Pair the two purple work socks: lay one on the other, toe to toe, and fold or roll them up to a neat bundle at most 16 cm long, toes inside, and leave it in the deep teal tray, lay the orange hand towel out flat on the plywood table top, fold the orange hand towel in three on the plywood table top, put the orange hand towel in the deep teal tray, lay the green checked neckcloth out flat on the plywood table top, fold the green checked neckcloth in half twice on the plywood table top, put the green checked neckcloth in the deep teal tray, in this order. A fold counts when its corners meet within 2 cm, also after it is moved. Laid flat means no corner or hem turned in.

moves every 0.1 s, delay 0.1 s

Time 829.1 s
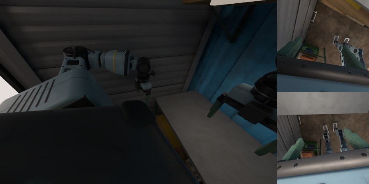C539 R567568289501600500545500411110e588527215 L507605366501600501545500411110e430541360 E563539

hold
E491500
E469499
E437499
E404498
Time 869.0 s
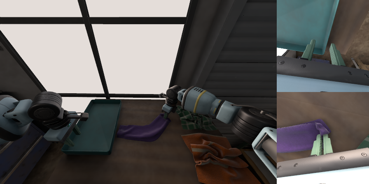C538 R548640355494600495566508575006e595570296 L428610304500600500497500400040e365559261 E500538

R500503498
R500490498
R500476498499500500490
R500477499
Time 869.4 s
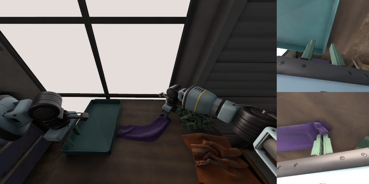C538 R548637354495600494566508575005e595569295 L428610304500600500497500400040e365559261 E500538

hold
hold
hold
hold
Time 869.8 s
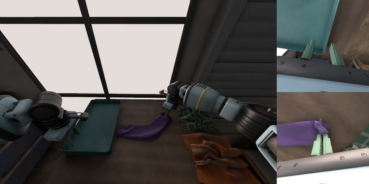C538 R548633354494600494566509575005e596567295 L428610304500600500497500400040e365559261 E500538

R500500500
hold
R498498499501501499500
R489488495508505492500e501487502
R478477490515509484500
R471473486518512479500
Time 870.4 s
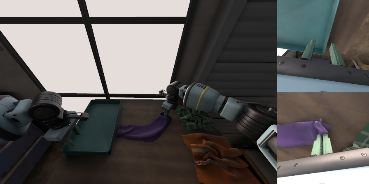C538 R546631354499600498568502573005e597565296 L428610304499600500497500400040e364559261 E500538

R469477484517513477500
R467478485517514475500
R466480484517515475500e438486516
R462486481514516478500e430483511
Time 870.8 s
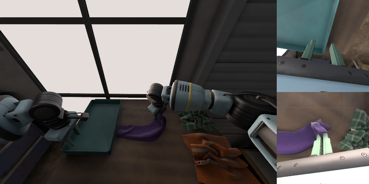C538 R533620347534591522573460555005e583557301 L428611304499600500497500400040e365559261 E500538

R460493480510517484500e428482504
R460503480504517495500e440487499
R461514481500517506500e461501496
R463519481497517512500e476515496
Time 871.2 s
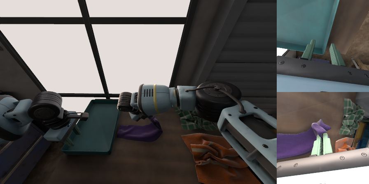C538 R516617339559577524572436529005e555550304 L428610304500600500497500400040e365559261 E500538

R464520482496516514500e483519496
R471522486496512511500e487519496
R479521490498508508500e491516497
R485522492499506507500e493515498
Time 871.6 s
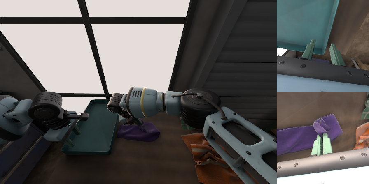C538 R501625331548587508586451514005e545557302 L428610304499600500497500400040e365559261 E500538

R488523494499505505510
R493515497500503503506
hold
hold
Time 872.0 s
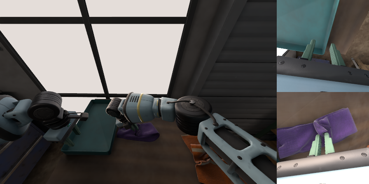C538 R496633329543590503590457508011e543563300 L428610304500600500497500400040e365559261 E500538

R499499500500500501509
R494493500500500503500
R489486499499500507512
R489480497498497512500
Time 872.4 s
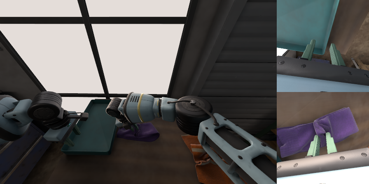C538 R495632329540591504591459507020e543562301 L428610304500600500497500400040e365559261 E500538

R497476495498494515500
R517475490497486513500
R538478486496479508500e561484505
R549481484496475505500e564484500 L502500500500499500500
